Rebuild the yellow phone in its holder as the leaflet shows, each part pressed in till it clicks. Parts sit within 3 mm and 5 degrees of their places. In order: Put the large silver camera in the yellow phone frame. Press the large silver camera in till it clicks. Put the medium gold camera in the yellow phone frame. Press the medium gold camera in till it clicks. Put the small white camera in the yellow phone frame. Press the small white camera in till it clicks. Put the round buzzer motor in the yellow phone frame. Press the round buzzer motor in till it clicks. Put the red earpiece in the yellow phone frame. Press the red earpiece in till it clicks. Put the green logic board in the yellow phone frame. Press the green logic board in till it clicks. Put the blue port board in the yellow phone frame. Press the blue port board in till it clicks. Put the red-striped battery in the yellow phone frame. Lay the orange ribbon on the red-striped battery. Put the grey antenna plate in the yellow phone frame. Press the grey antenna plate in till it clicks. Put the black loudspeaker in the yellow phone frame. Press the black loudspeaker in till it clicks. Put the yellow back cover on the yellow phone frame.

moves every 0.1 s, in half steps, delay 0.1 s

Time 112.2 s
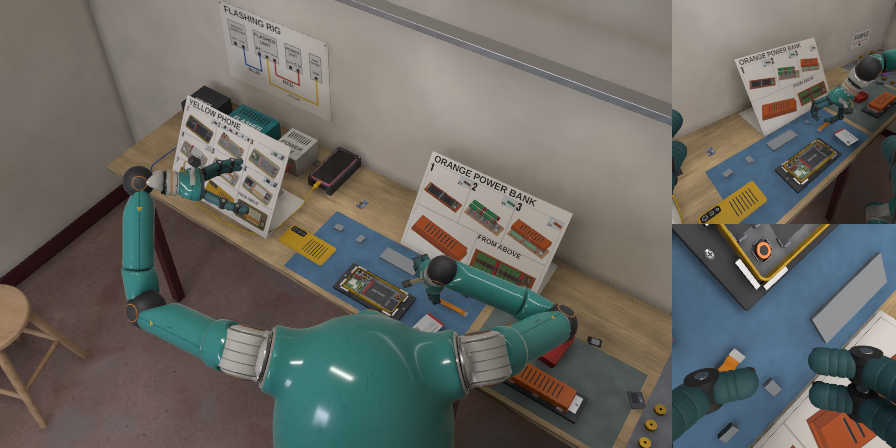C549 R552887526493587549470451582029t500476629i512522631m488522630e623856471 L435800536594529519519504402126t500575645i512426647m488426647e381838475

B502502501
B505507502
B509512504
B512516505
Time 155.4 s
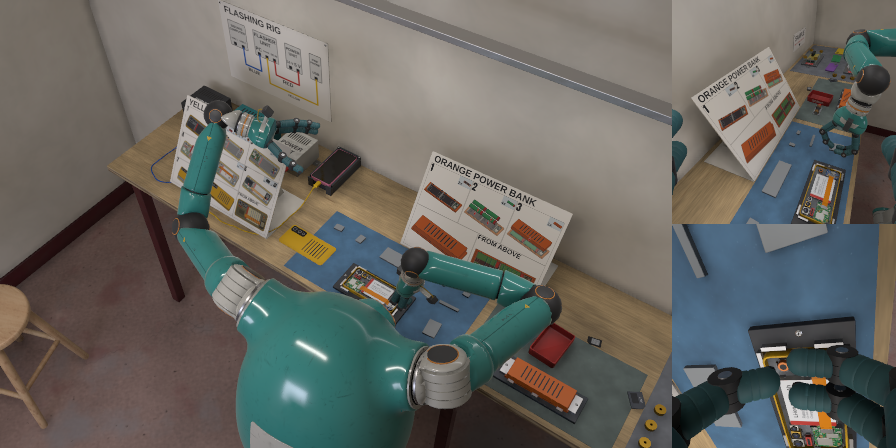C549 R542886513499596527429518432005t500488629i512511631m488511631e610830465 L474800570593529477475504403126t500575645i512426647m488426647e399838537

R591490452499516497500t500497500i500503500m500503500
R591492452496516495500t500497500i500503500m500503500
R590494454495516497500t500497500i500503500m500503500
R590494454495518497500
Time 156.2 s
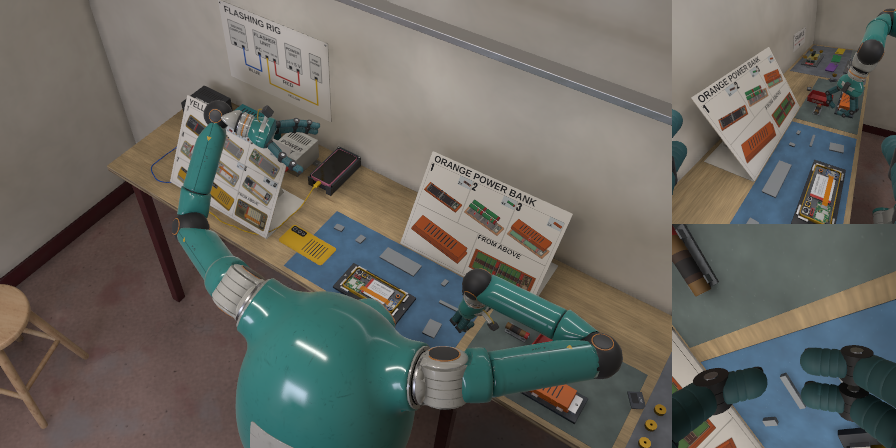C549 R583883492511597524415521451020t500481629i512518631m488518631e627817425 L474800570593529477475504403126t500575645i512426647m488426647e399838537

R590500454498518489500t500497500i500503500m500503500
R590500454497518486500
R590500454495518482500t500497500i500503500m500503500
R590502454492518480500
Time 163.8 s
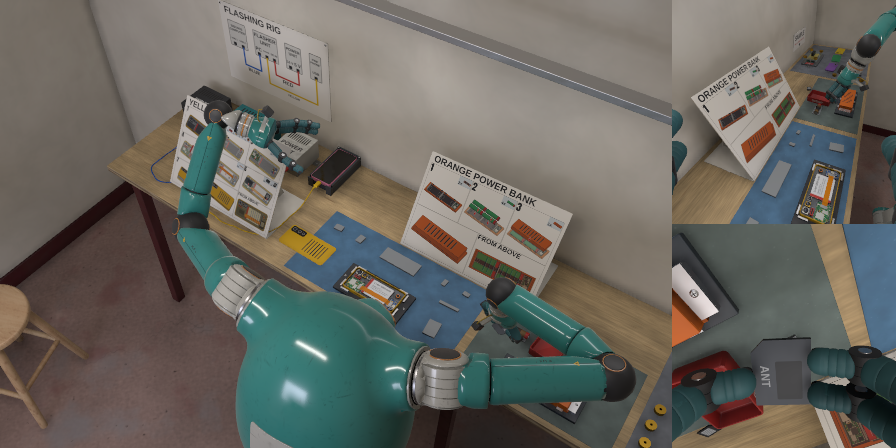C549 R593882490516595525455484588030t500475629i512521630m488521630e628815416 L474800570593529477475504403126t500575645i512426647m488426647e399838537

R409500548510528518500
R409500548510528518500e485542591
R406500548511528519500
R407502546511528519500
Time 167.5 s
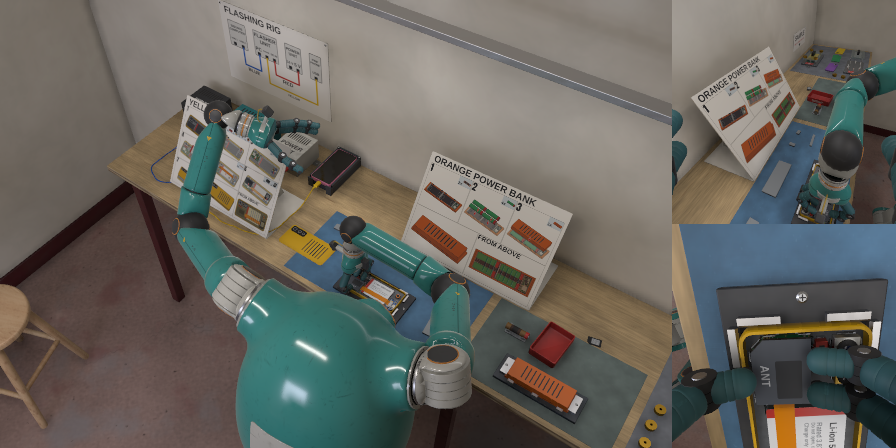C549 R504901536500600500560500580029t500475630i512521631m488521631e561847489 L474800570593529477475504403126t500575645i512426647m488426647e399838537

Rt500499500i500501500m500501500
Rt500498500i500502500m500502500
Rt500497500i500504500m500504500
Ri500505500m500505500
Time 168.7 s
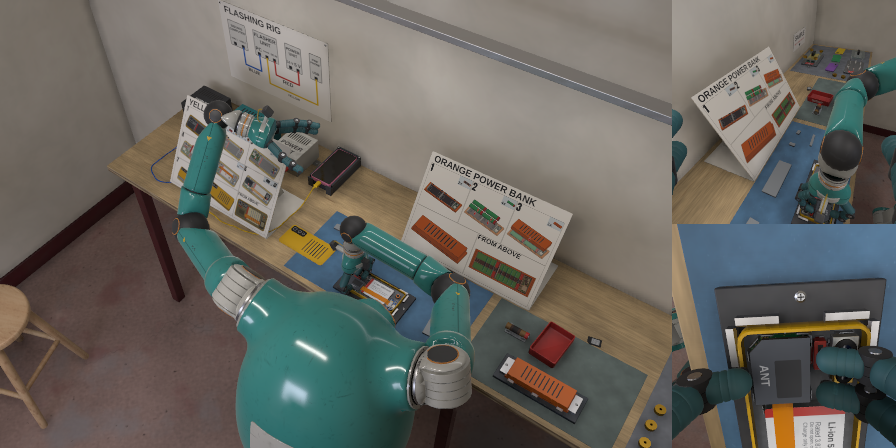C549 R505901537500600500560500580037t500472630i512527631m488527631e561847489 L474800570593529477475504403126t500575645i512426647m488426647e399838537

R495490497504502508500
R489482495512504515500
R483484493521508526500
R476488489529512536500
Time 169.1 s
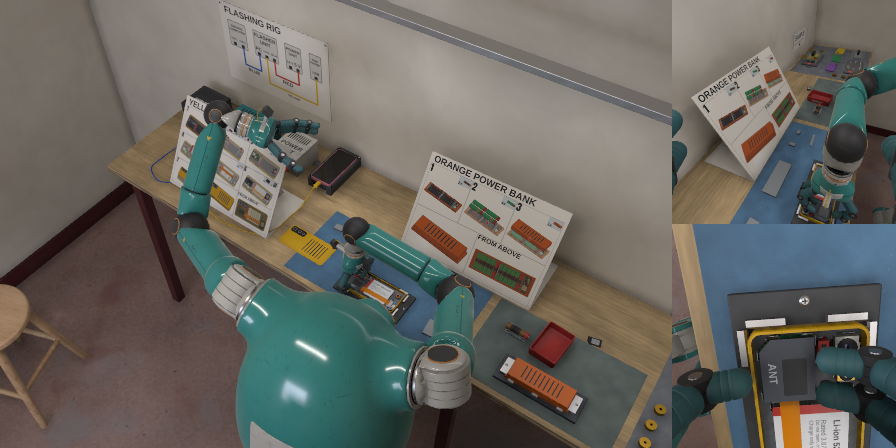C549 R503898536492599507562500578037t500473630i512527631m488527631e564848488 L474800570593529477475504403126t500575645i512426647m488426647e399838537

R479490488527510535500
R482496491521508526500
R488508497512504515500
R494518498
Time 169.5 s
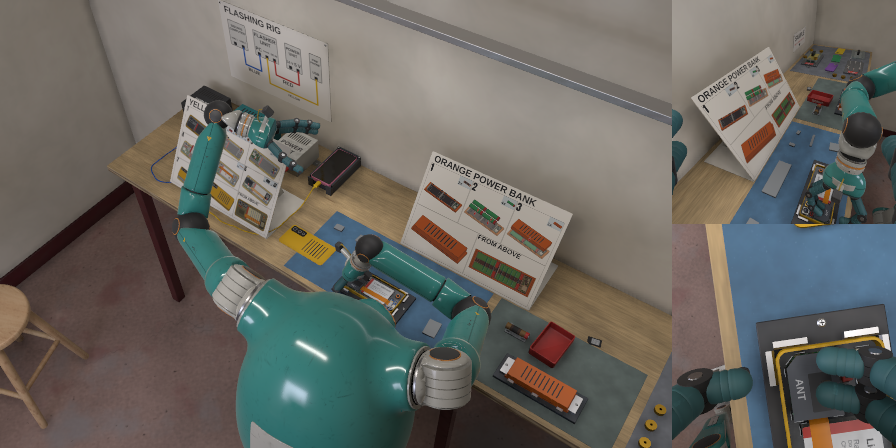C549 R498897534472592526568500573037t500473630i512527631m488527631e574858479 L474800570593529477475504403126t500575645i512426647m488426647e399838537

R500522500
R502518501
R500518500
R499522497
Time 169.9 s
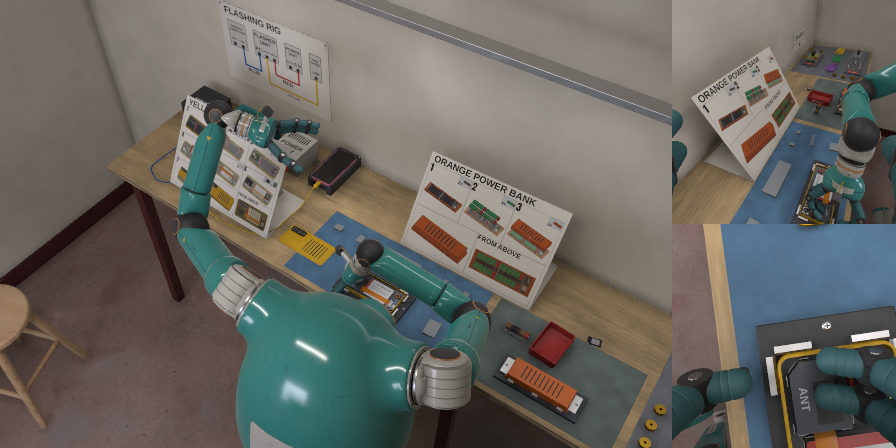C549 R498900535471592527568500573036t500473630i512527631m488525628e574860477 L474800570593529477475504403126t500575645i512426647m488426647e399838537

hold
R501518496m500502505
hold
Rm500503507
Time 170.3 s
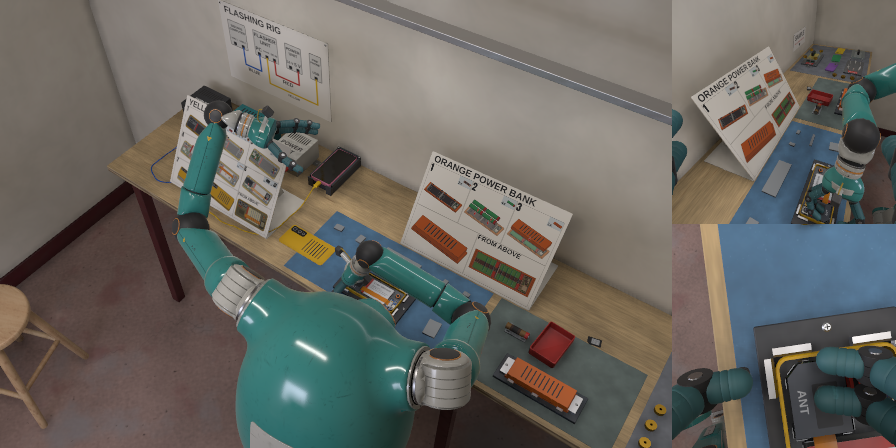C549 R498900535472592527568499574036t500473630i512527631m488525627e574860477 L474800570593529477475504403126t500575645i512426647m488426647e399838537

hold
Rm500504508
R503512495m500505508
R520492492497500501500
R541472489501500498500i500499500m500505507
R567460486511500495500e561480480
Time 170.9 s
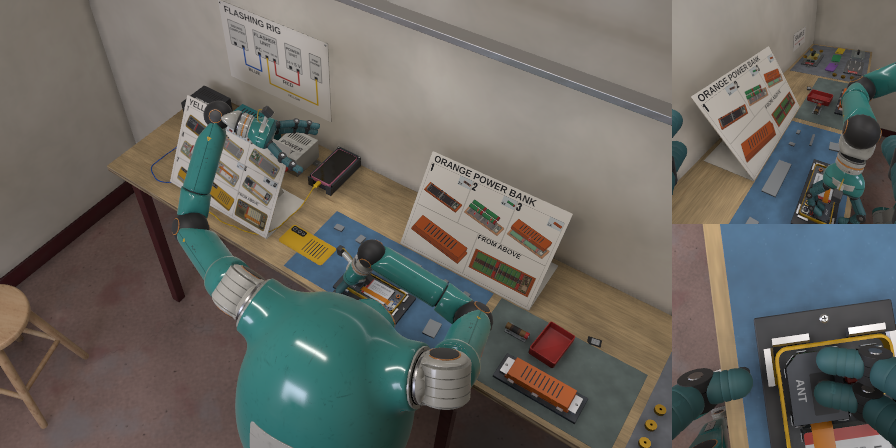C549 R502898534473592527568498574038t500473630i512527631m488528635e578860476 L474800570593529477475504403126t500575645i512426647m488426647e399838537

R583456480518500490500m500503498
R592466477522500488500m500497496
R593474475523500487500t500502499i500498499m500504500
R595480476521500483500t500504499i500497499m500503502
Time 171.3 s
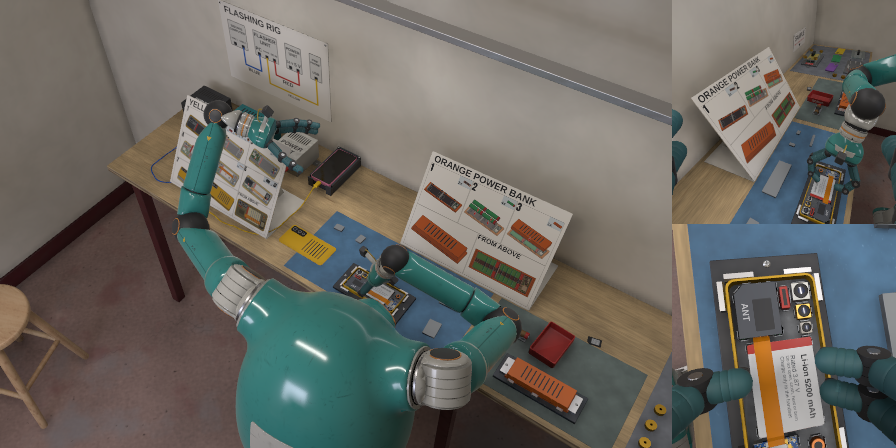C549 R522889529480588542567480572037t500473629i512526631m488529633e595856467 L474800570593529477475504403126t500575645i512426647m488426647e399838537

R596482475517502482500t500501500i500499500m500500498
R596486475513502480500m500498496e565472445
R596488475512500479500e560466446
R596490475507500478500m500497499e554466444
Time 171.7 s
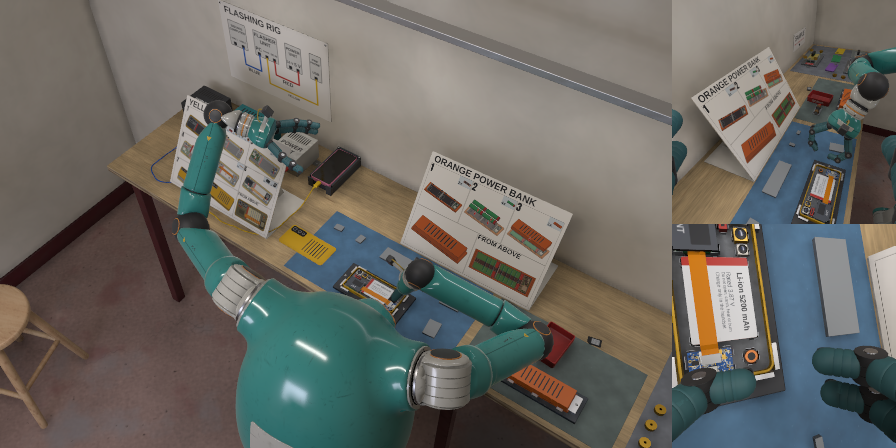C549 R543886524494585553563462568035t500474629i512524631m488529631e609850455 L474800570593529477475504403126t500575645i512426647m488426647e399838537

R596492475503502478500i500499500m500498500e548466445
R594492474500502478500t500502499i500497499m500497499e544462445
R595494472500502478500t500499500i500499500m500499500
R595496472497502479500t500501500i500499500m500498500
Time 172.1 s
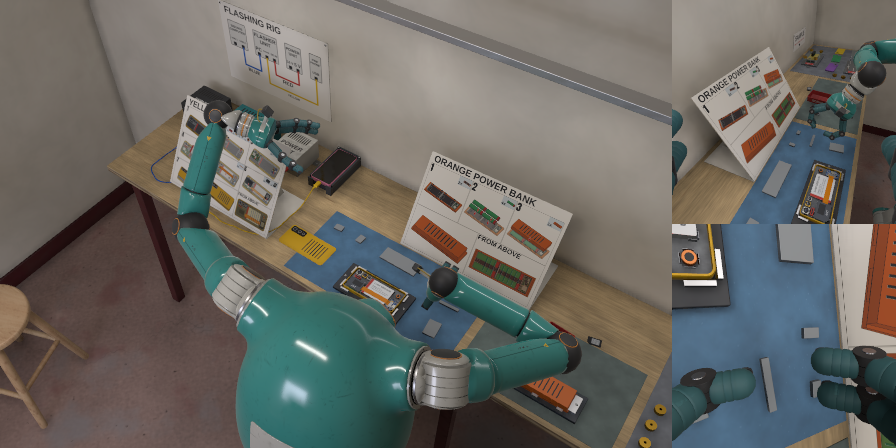C549 R565884518508584554556451567033t500475629i512523630m488527630e619842441 L474800570593529477475504403126t500575645i512426647m488426647e399838537

R595498472496500481500i500501500m500497500
R596500470495500482500i500499500m500499500
R595500469495500482500t500503499i500498499m500498499e523454436
R595502469492500483500t500500501i500501500m500499500e519452438
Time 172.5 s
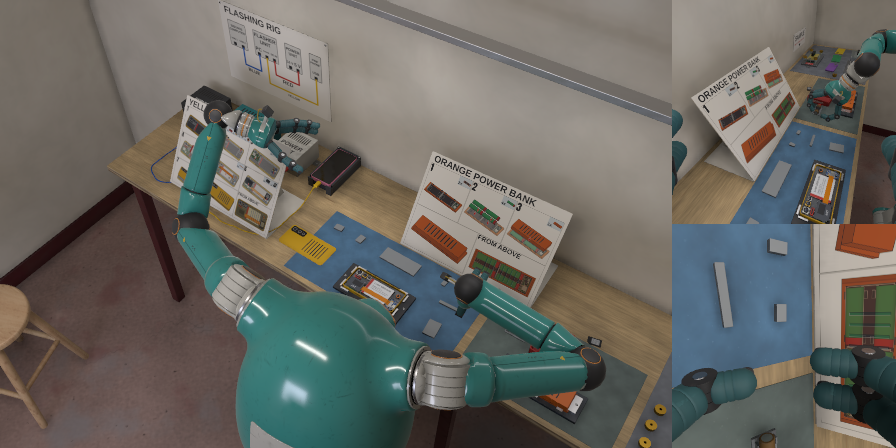C549 R584883512519584552549446569032t500475629i512523630m488525630e624836430 L474800570593529477475504403126t500575645i512426647m488426647e399838537

R595504469491500485500t500499500i500501500m500500501e514456439
R595506469490500486500t500499501m500499501e509458443
R596508467487500487500e506460451
R595510469480502487500e504466469
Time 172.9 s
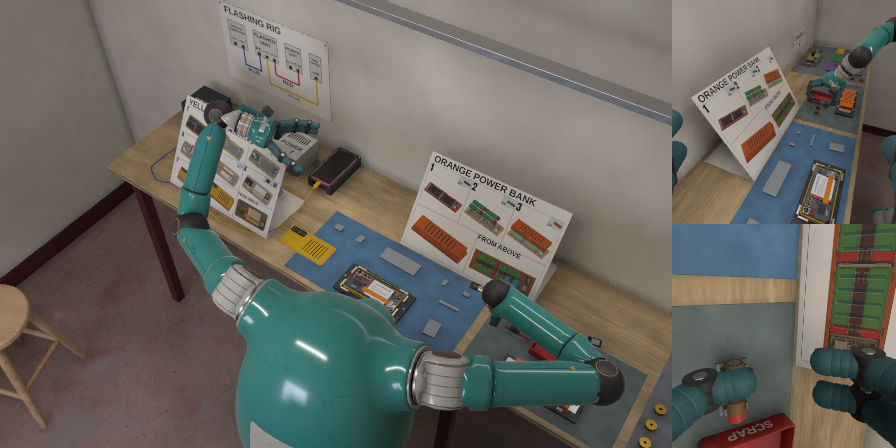C549 R608884504529584545542446573031t500475630i512523630m488524631e628824414 L474800570593529477475504403126t500575645i512426647m488426647e399838537

R595512469474502488500t500501500
R595510472470502495500i500499501m500499500
R595514472467502502500
R595516472467500510500
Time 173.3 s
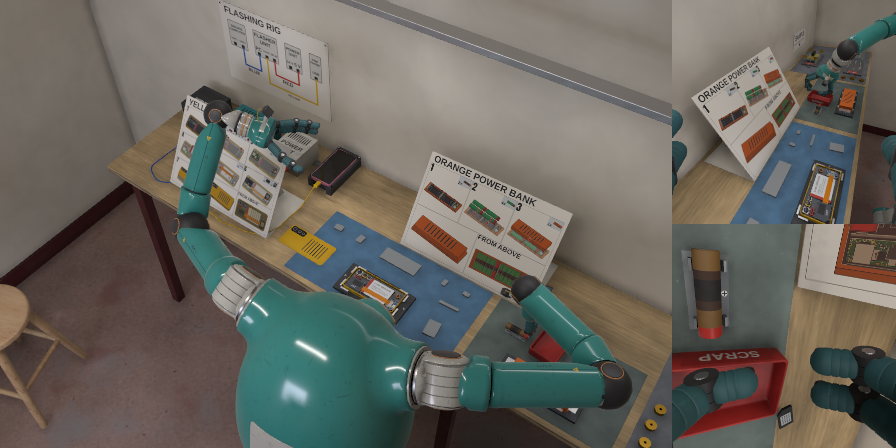C549 R626887497534590528541459582030t500476630i512523631m488523631e628819411 L474800570593529477475504403126t500575645i512426647m488426647e399838537

R595520472468498515500
R595526472471496526500
R591528474474494536500
R582532477482494534500
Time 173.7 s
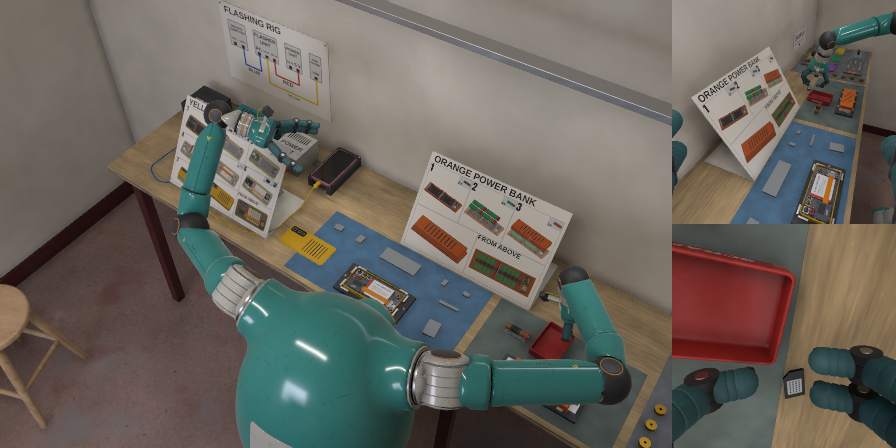C549 R647892490518598507543486589029t500476630i512522631m488523631e628819414 L474800570593529477475504403126t500575645i512426647m488426647e399838537

R568538480488496528500
R552542484493498517500
R533540490497498505500
R516526494
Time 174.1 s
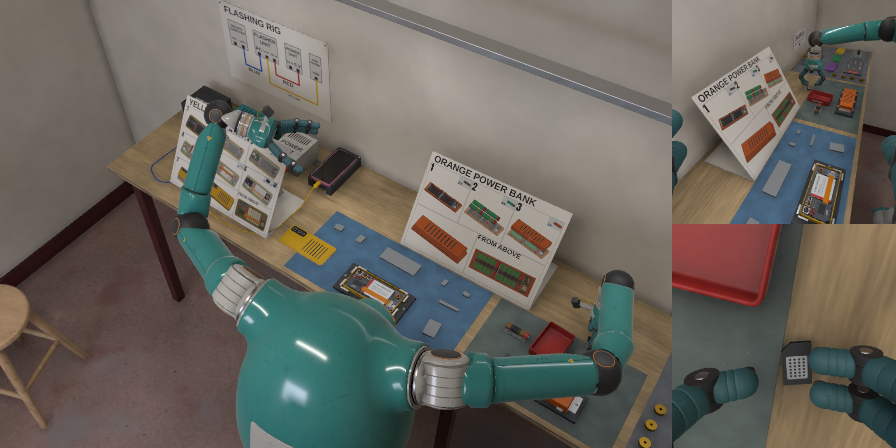C549 R661902486499600499542501591029t500476630i512522631m488523631e627827423 L474800570593529477475504403126t500575645i512426647m488426647e399838537

hold
hold
R500500500500500500500
hold
hold
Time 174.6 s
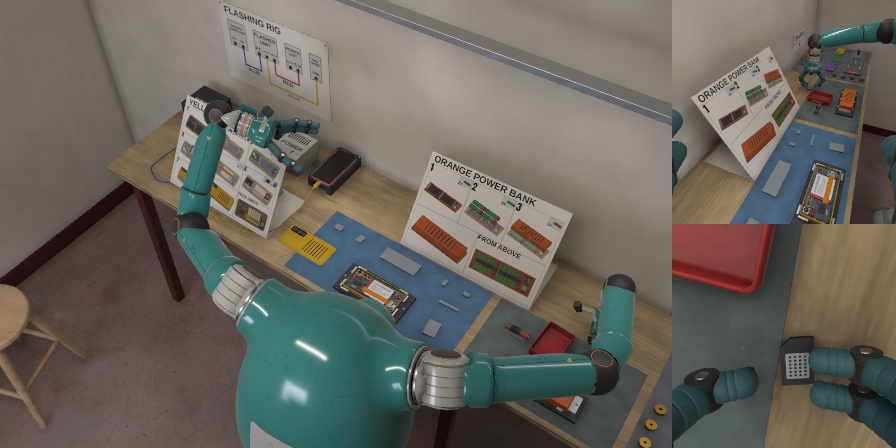C549 R661903486499600499542501591029t500476630i512522631m488523631e627827423 L474800570593529477475504403126t500575645i512426647m488426647e399838537

R502502504
R503504507
R503506509
R503506509501498498500
R503508507
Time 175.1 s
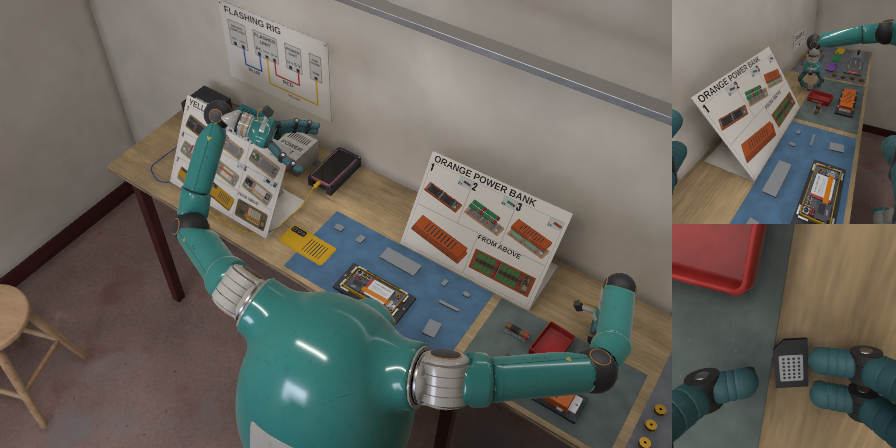C549 R662904488499600499541501591029t500476630i512522631m488523631e626828425 L474800570593529477475504403126t500575645i512426647m488426647e399838537

R502510504
R502510501
R500510500
R500512500
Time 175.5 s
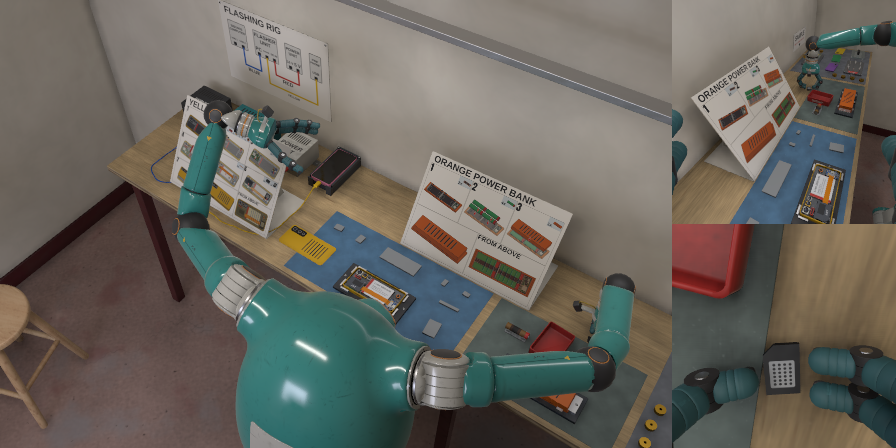C549 R662905488500600499541500591029t500476630i512522631m488523631e626829426 L474800570593529477475504403126t500575645i512426647m488426647e399838537

R500512500
hold
R500500500
hold
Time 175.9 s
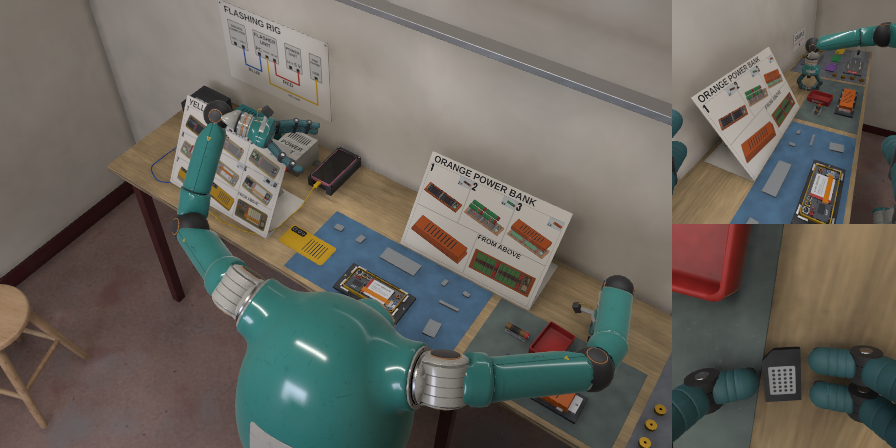C549 R662907488500600499541500591029t500476629i512522631m488523631e626830426 L474800570593529477475504403126t500575645i512426647m488426647e399838537

hold
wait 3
R500500500
R500498500502500501500t500503500i500495500m500496500
Rt500504500m500495500
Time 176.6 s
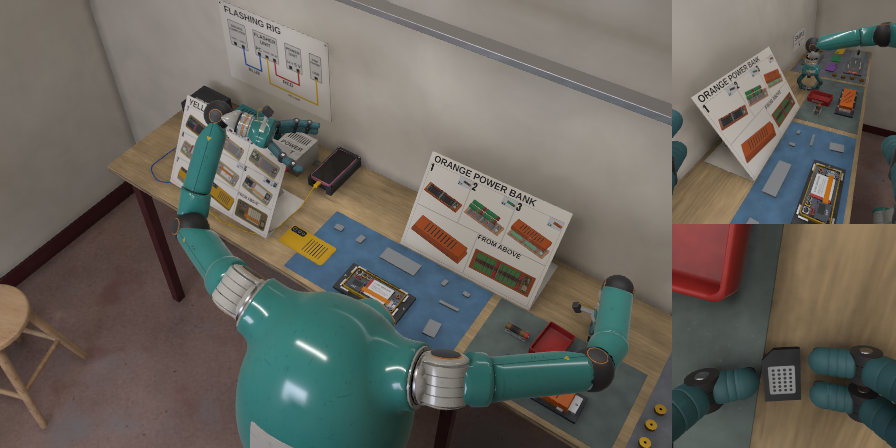C549 R662907488500600500541500591029t500476629i512522631m488523631e626830426 L474800570593529477475504403126t500575645i512426647m488426647e399838537

Rt500504500i500494500m500495500
Rt500503500i500494500m500495500
Rt500503500i500495500m500495500
Rt500503500i500494500m500495500
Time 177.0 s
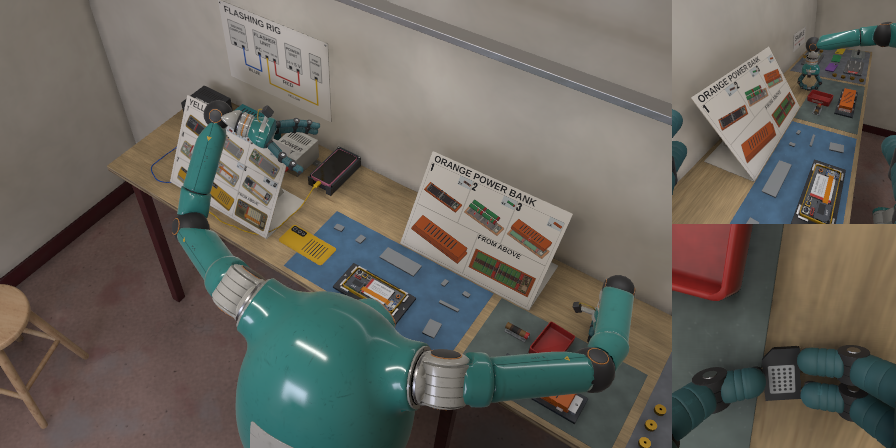C549 R662906488500600500541500591018t500481630i512515631m488517631e626830426 L474800570593529477475504403126t500575645i512426647m488426647e399838537

Rt500499500i500499500m500495500
Rt500501498i500498498m500499499
Rt500503497i500497497m500498498
Rt500506497i500496498m500498498
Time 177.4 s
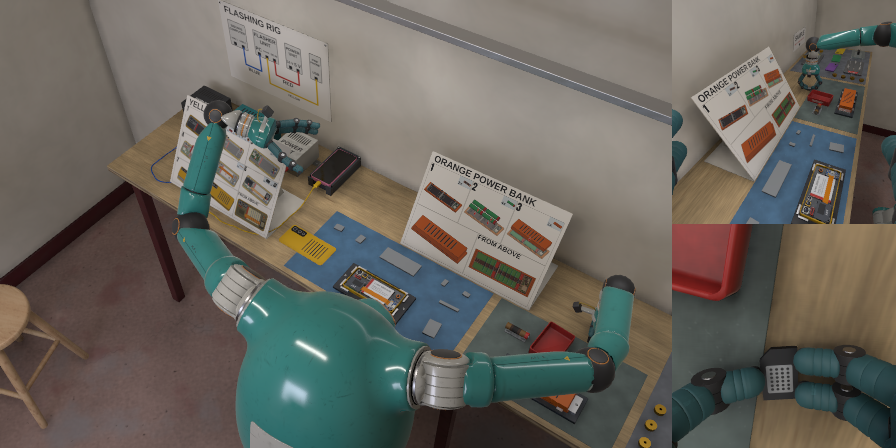C549 R662906488500600500541500591017t500480629i512514631m488514631e626830426 L474800570593529477475504403126t500575645i512426647m488426647e399838537

Rm500497498
Rt500506497i500495498m500496498
hold
Ri500494498
hold
R500496500
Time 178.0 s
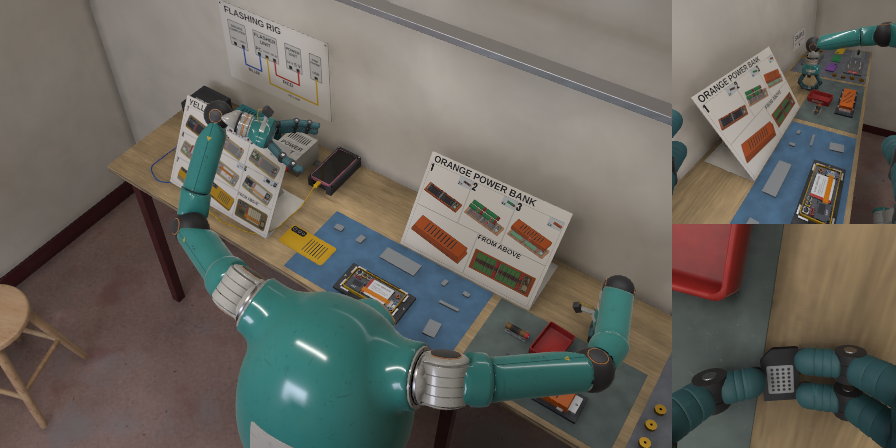C549 R662906488500600500541500591017t500480629i512514631m488514631e626830426 L474800570593529477475504403126t500575645i512426647m488426647e399838537

R496470495500496500500
R490440493501490496500
R478436493502486479500
R464446493503484466500
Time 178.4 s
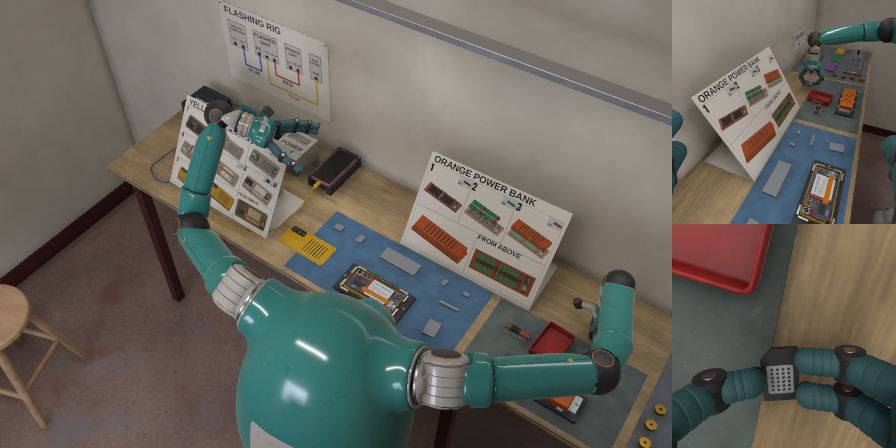C549 R660896487507600501535497594017t500480629i512514631m488514631e628823420 L474800570593529477475504403126t500575645i512426647m488426647e399838537

R443454496505482460500
R422460501507478457500
R407468506509476461500
R400476510512474467500
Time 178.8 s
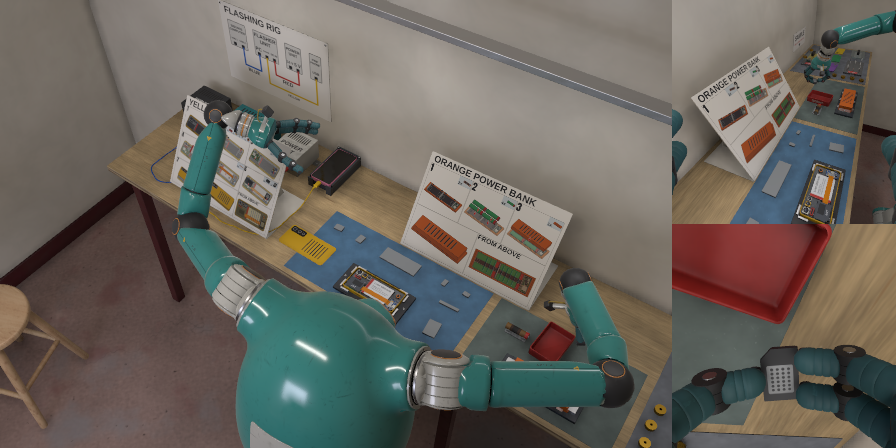C549 R645887487537593509516484597017t500480629i512514632m488514631e628816410 L474800570593529477475504403126t500575645i512426647m488426647e399838537

R399482515515472477500
R400488518516472487500
R400490520515470495500
R402494522511470505500e499504512
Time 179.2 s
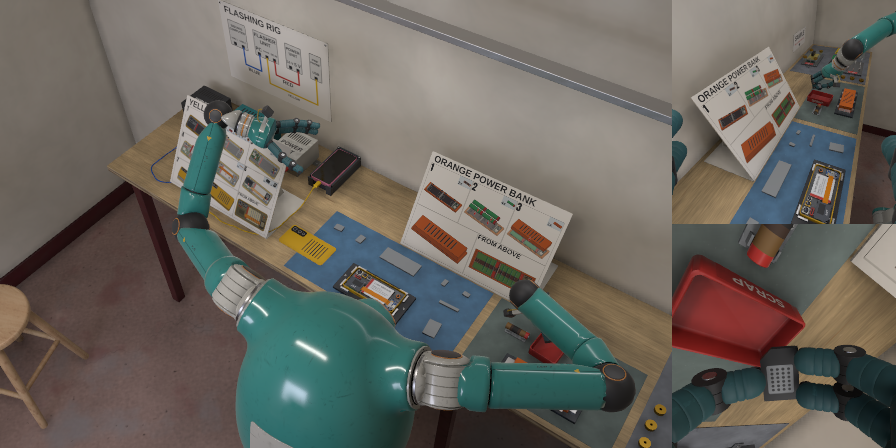C549 R623884492544585529492471595017t500480629i512514632m488514631e628817409 L474800570593529477475504403126t500575645i512426647m488426647e399838537

R404496523507470512500
R404496525503470517500
R404500525496470517500
R403500527492472512500
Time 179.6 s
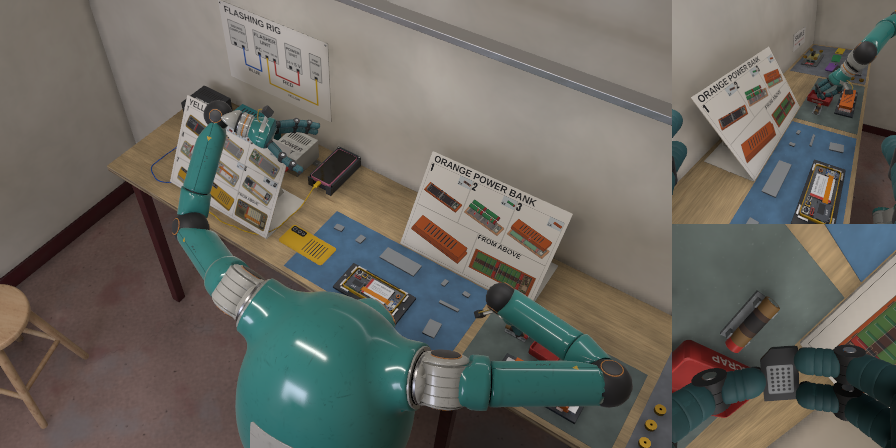C549 R604883497529587539476467591017t500480629i512514632m488514631e628818412 L474800570593529477475504403126t500575645i512426647m488426647e399838537

R402500529489472509500
R404502530489472509500
R404504530488474507500e484524585
R404506530489474505500e478524591
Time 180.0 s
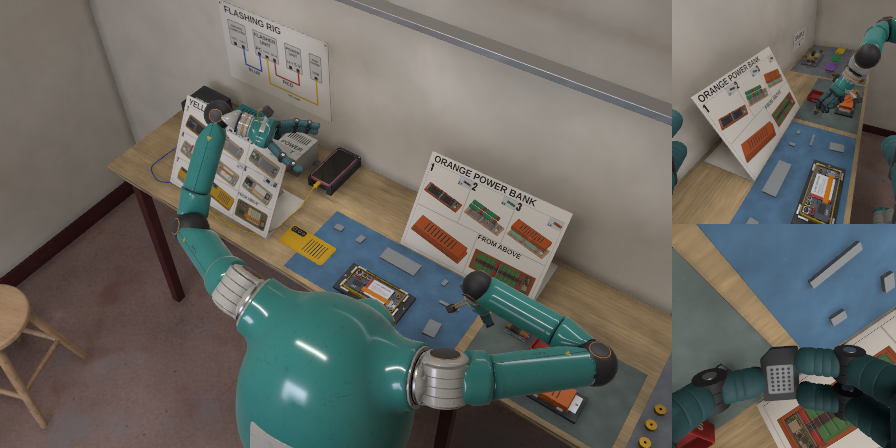C549 R582883503515592537460472587017t500480629i512514632m488514631e627825427 L474800570593529477475504403126t500575645i512426647m488426647e399838537

R404508530489474505500e471524591
R404510530488474504500
R404508530488472504500
R406512529486474503500
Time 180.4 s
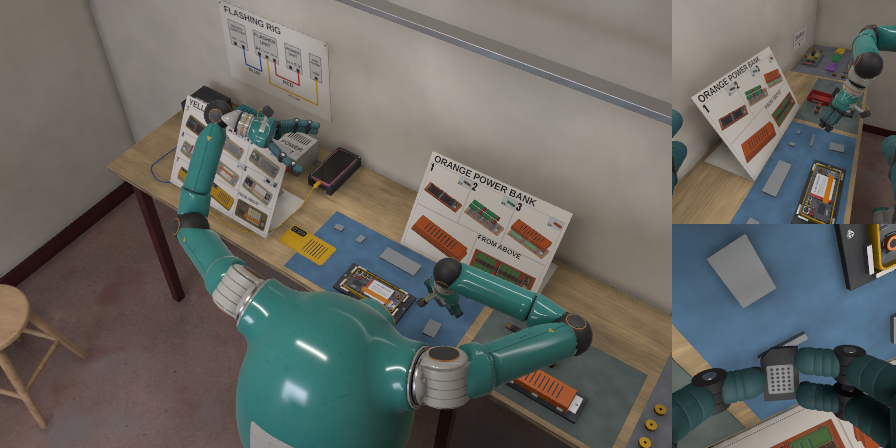C549 R557885510504596529441478578017t500480629i512514632m488514631e617831453 L474800570593529477475504403126t500575645i512426647m488426647e399838537

R406520529483474501500
R406524529478474500500
R415528528474476500500
R430532523472480498500
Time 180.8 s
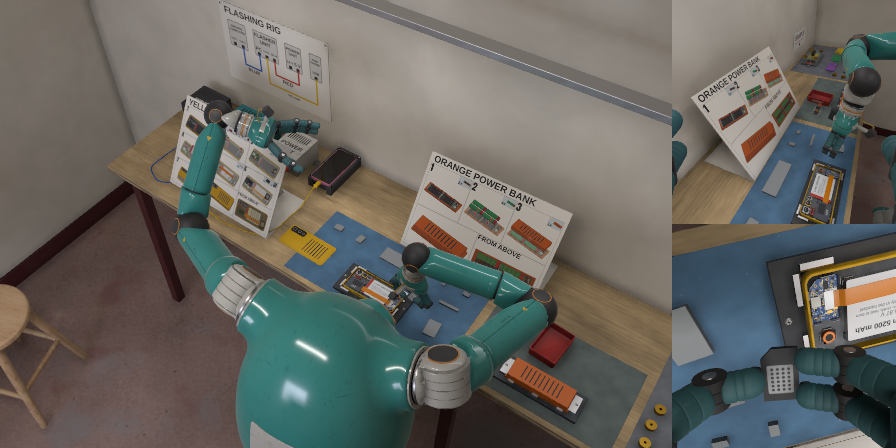C549 R539890516499599516429488569017t500480629i512514632m488514631e606834468 L474800570593529477475504403126t500575645i512426647m488426647e399838537

R450538515476484496500
R467542510485486497500
R482532505493492500500
R494514501
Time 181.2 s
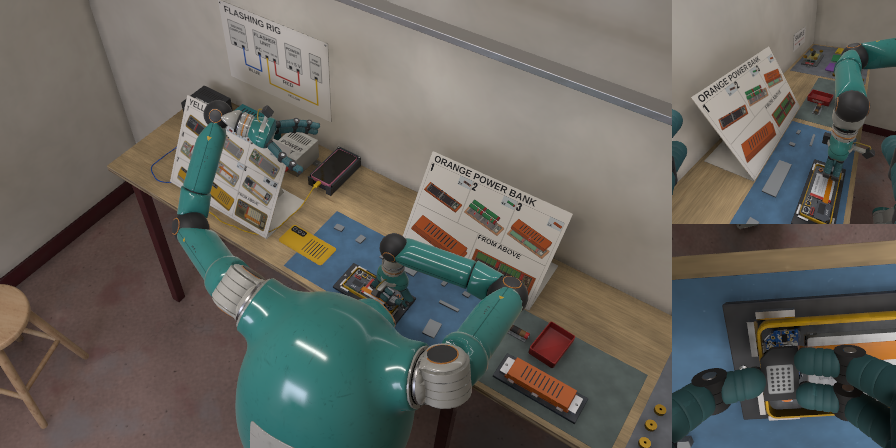C549 R529899519500600500421500561017t500480629i512514632m488514631e592838479 L474800570593529477475504403126t500575645i512426647m488426647e399838537

hold
hold
hold
R500502500500498500500
R501506498
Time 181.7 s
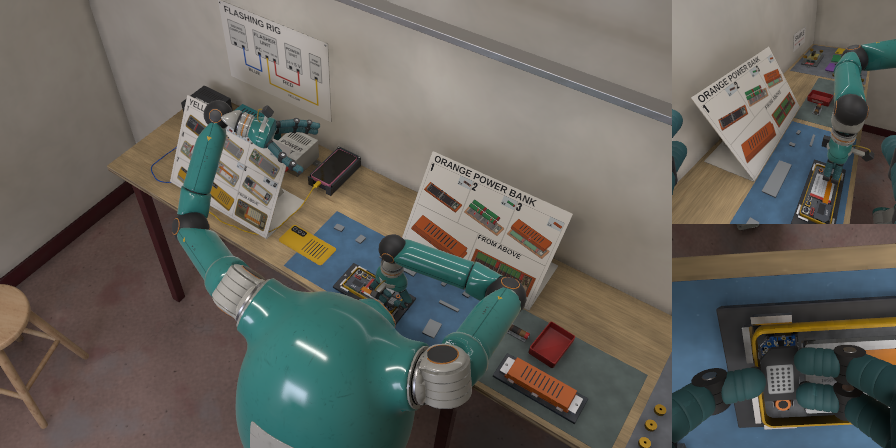C549 R529899519500600500421500561017t500480629i512514632m488514631e592839479 L474800570593529477475504403126t500575645i512426647m488426647e399838537

R501510496
R501510498
R500508500
R502508501
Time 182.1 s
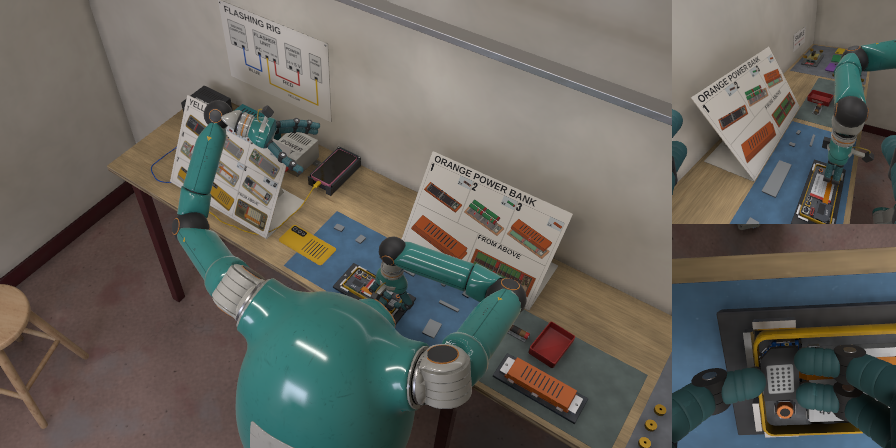C549 R529901518500600500420500560017t500481629i512514632m488514631e592840479 L474800570593529477475504403126t500575645i512426647m488426647e399838537

R500498500
hold
hold
hold
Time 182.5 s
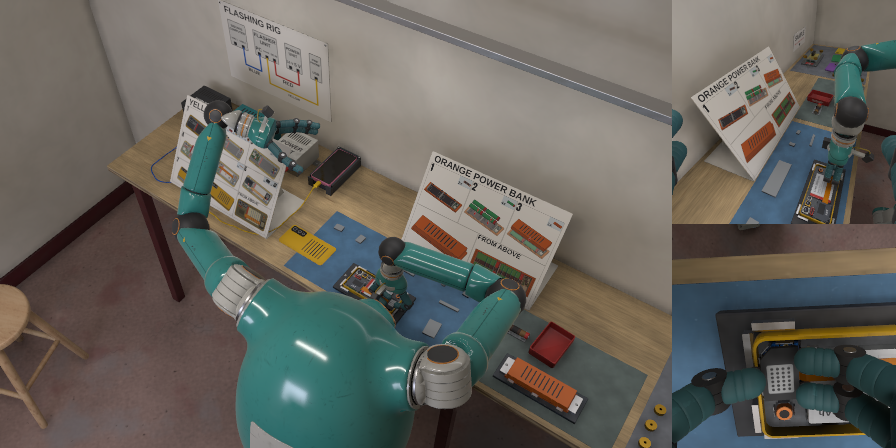C549 R529901518500600500420500560017t500480629i512514632m488514631e592840479 L474800570593529477475504403126t500575645i512426647m488426647e399838537

hold
R502500501
Rt500503499i500497498m500497499
Rt500499500i500499500m500499500
Rt500498500i500502500m500502500
Rt500497500i500503500m500503500
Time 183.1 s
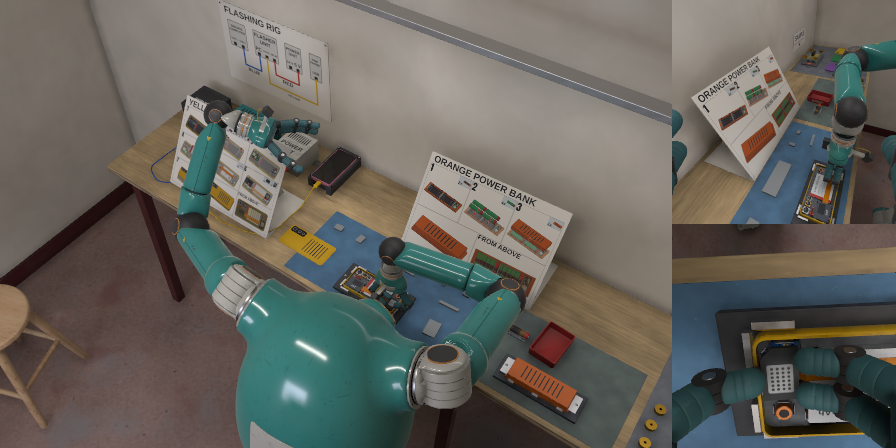C549 R529901518500600500420500560017t500480629i512514632m488514631e592840479 L474800570593529477475504403126t500575645i512426647m488426647e399838537

Rt500496500i500505500m500505500
Rt500499500i500506500m500505500
hold
hold
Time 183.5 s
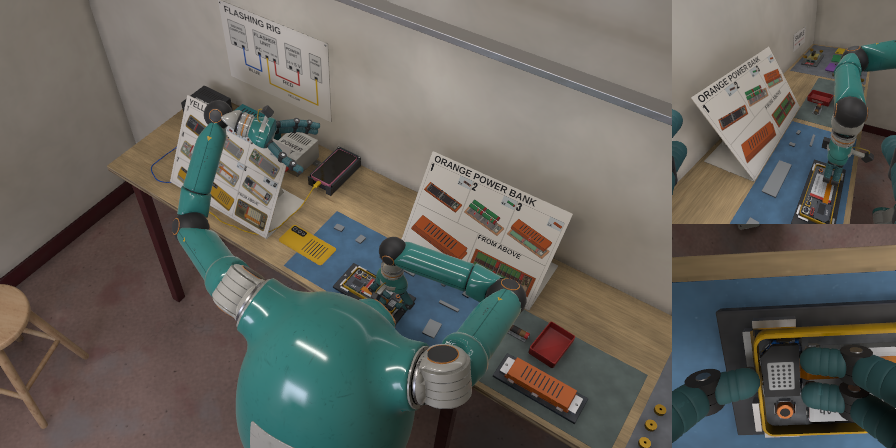C549 R529901518500600500420500560025t500477629i512518631m488519631e592840479 L474800570593529477475504403126t500575645i512426647m488426647e399838537

Ri500502500
hold
Ri500501499
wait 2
Ri500499500
hold
Rt500501500
hold
R502494501502498497500
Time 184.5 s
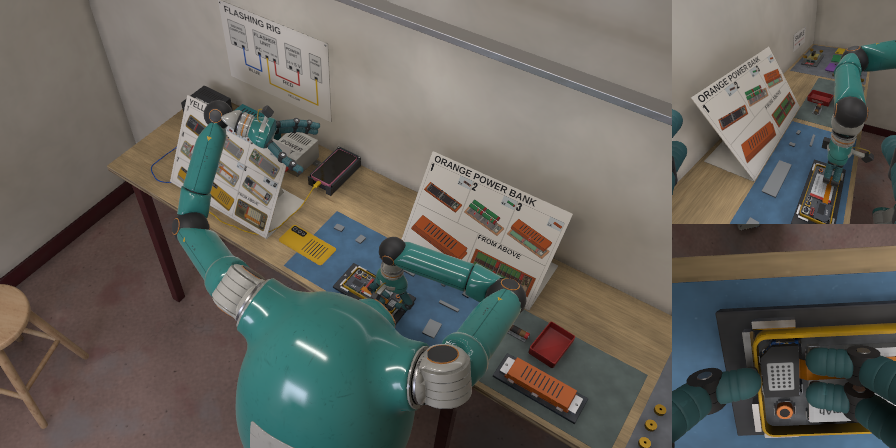C549 R529901518500600500420500560025t500478629i512521631m488520631e592840479 L474800570593529477475504403126t500575645i512426647m488426647e399838537

R504486501510496492500
R513482499522494485500
R520484499534490477500
R522488500536488474500
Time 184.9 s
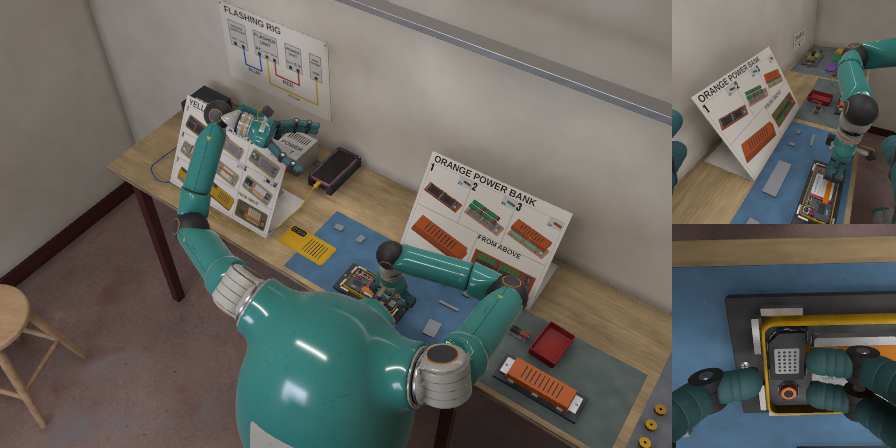C549 R531898518508599512418500557025t500479629i512521631m488520631e593837479 L474800570593529477475504403126t500575645i512426647m488426647e399838537

R517494499532490478500
R512502501522494485500
R504514501
R503520499
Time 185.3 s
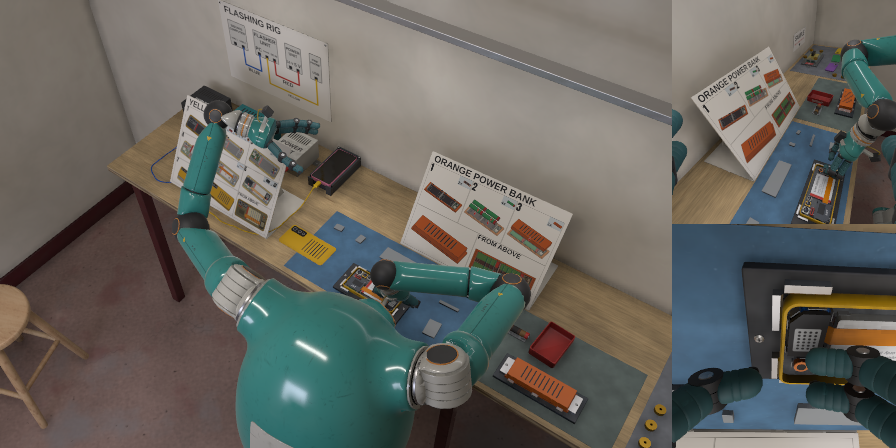C549 R535898519520592533414501552025t500479629i512521631m488520631e594836479 L474800570593529477475504403126t500575645i512426647m488426647e399838537

R500520500500500500500
R500516500
R501520498
R502520497i500502503
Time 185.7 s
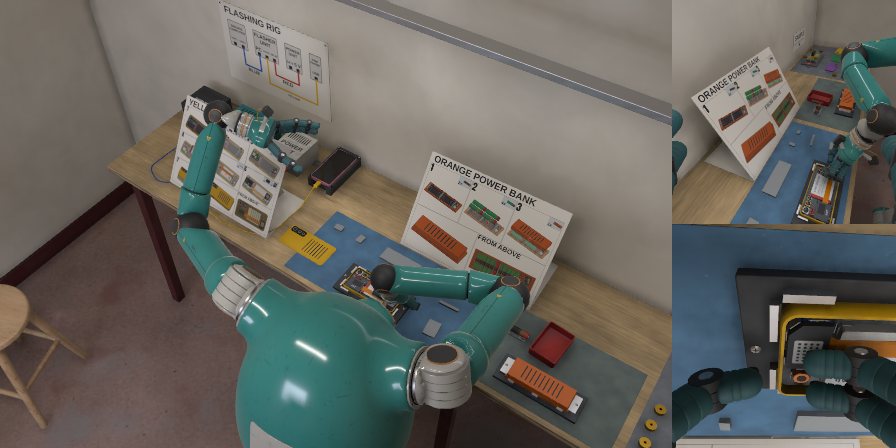C549 R534900520520592534414499552024t500479629i512518627m488520631e593837478 L474800570593529477475504403126t500575645i512426647m488426647e399838537

R503518495
Ri500504506
hold
Ri500505507
Ri500506508
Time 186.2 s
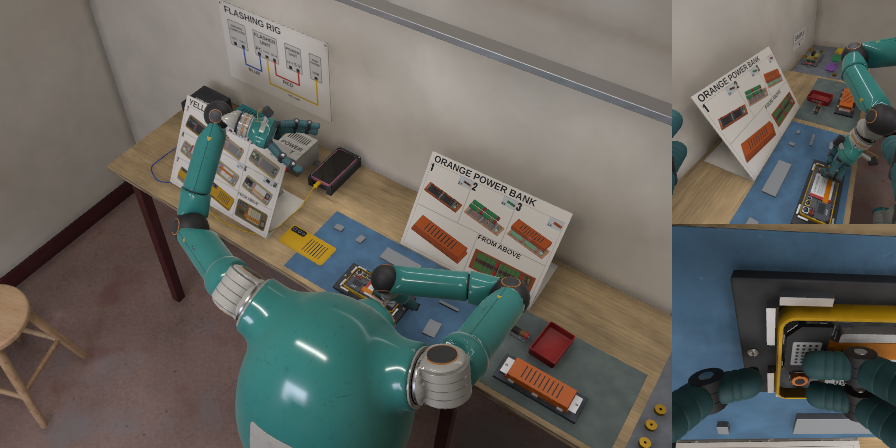C549 R534901520519592534415499552024t500479629i512518627m488520631e594838478 L474800570593529477475504403126t500575645i512426647m488426647e399838537

hold
Ri500507509
hold
Ri500508509
Ri500509509
Ri500510510
hold
Ri500511510
Ri500512510
hold
R514506497501500496500i500513510 L501510503494498506500t500497501i500502501m500502501
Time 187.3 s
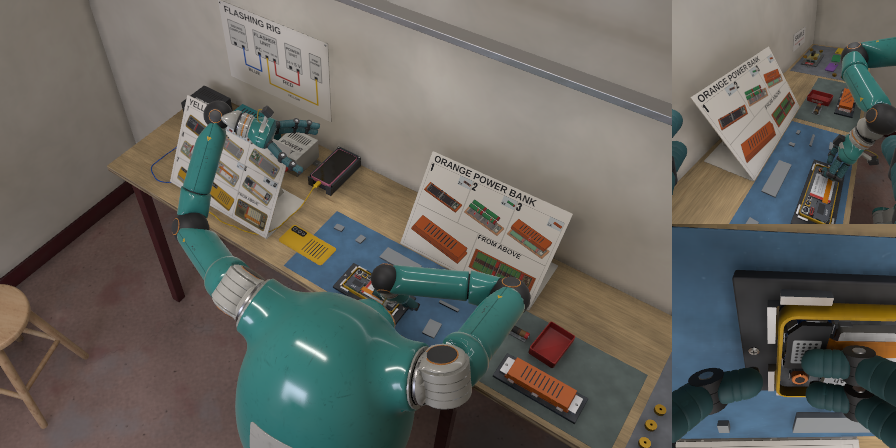C549 R534900519519592534414499552024t500479629i512518629m488520631e594837478 L474800570593529477475504403126t500575645i512426647m488426647e399838537

R531480497505498496500i500514510 L499528504480492516500t500491503i500507502m500507502
R558460500514498500500 L498546506468486527500t500496501i500502501m500502501
R580450502523496505500i500503501 L498558506462482532500t500486504i500511503m500511503
R593452501524496507500i500492494 L497562505460478536500t500501498i500500499m500500499
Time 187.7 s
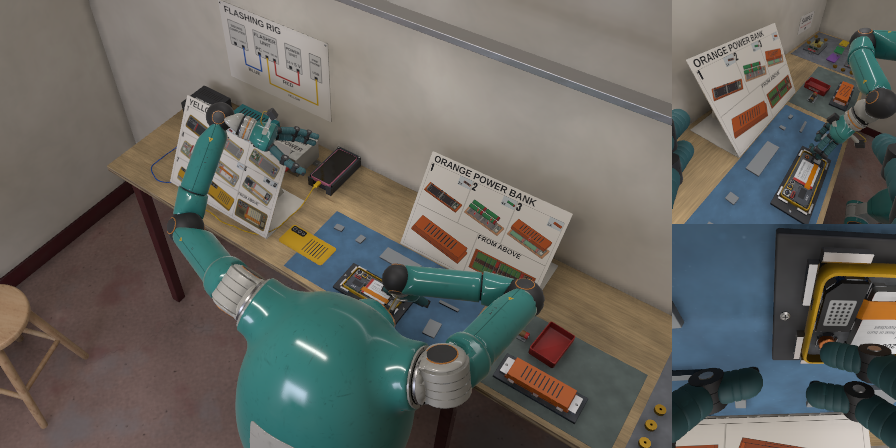C549 R545892519517589543414492550030t500479629i512531638m488521631e605832470 L474809571589540478485480403119t500567648i512431648m488431648e395836535

R600462501521498502500i500490493 L497566505459474537500t500501497i500501498m500501498
R602468502517500497500i500492494e562458414 L497566505460472536500t500503497i500499498m500499498
R600472501514500493500e551458416 L496566507462470535500t500498499i500502499m500502499
R588472501513500494500e540464421 L497566508464468536500t500496500i500503500m500503500
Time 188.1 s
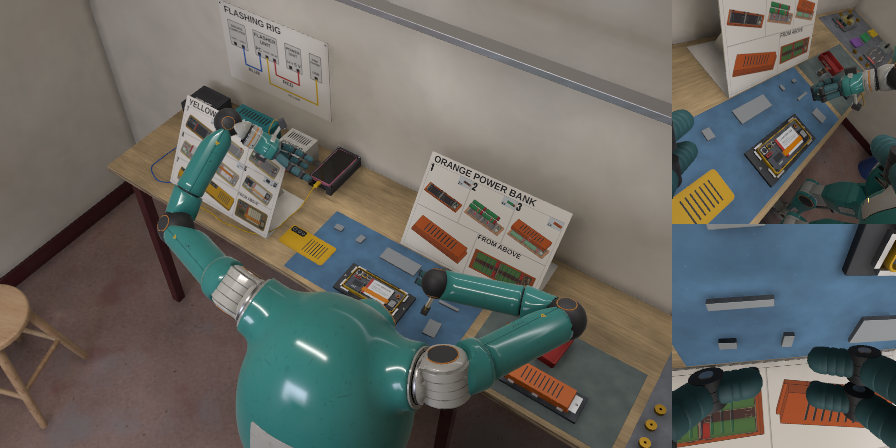C549 R568884520518581555413487547025t500479629i512521631m488521631e620823450 L473824572580557481515451414116t500567646i512434647m488434647e390832532

R570476499511500498500 L497566508465466535500t500496500i500504500m500504500
R547484498 L497566508465464535500t500497500i500504500m500504500
R520494499503500499500 L496564507468462534500
L497566508471460533500t500498500i500503500m500503500
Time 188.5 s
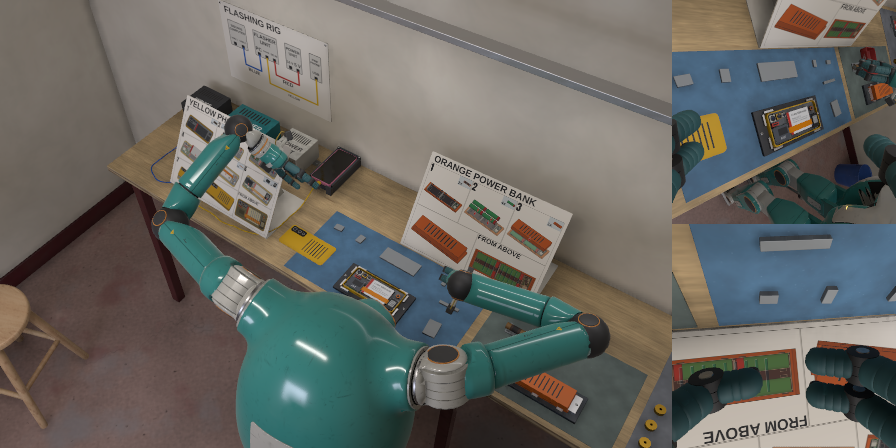C549 R579880520519578560413486546025t500479629i512520631m488520631e624819440 L472837573569571483546440435107t500563646i512438647m488438647e389828532

L498566506472458532500i500503499m500503499
L498564506475458531500t500497499i500503499m500503499
L496564507476456532500t500497500i500504500m500504500
L498566506478454533500t500494500i500505500m500505500
